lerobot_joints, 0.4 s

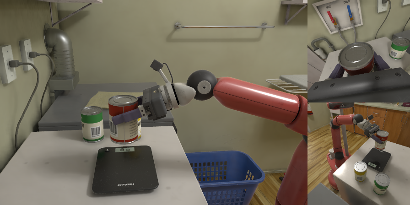R joints 21 -15 34 88 16 35 -8, 522 194 1035, 89 30 -34, 32 -95 0, 74. Torso joints 180. Camera 251 751 1284, 29 -90 -34, -95 -31 1
{"j1.pos": 21.1, "j2.pos": -14.6, "j3.pos": 33.6, "j4.pos": 87.7, "j5.pos": 16.4, "j6.pos": 34.8, "j7.pos": -8.5, "grip.pos": 67, "t1.pos": 179.5}

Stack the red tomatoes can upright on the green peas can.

{"j1.pos": 23.7, "j2.pos": -11.8, "j3.pos": 35.1, "j4.pos": 84.8, "j5.pos": 13.4, "j6.pos": 34.7, "j7.pos": -6.2, "grip.pos": 58, "t1.pos": 179.7}
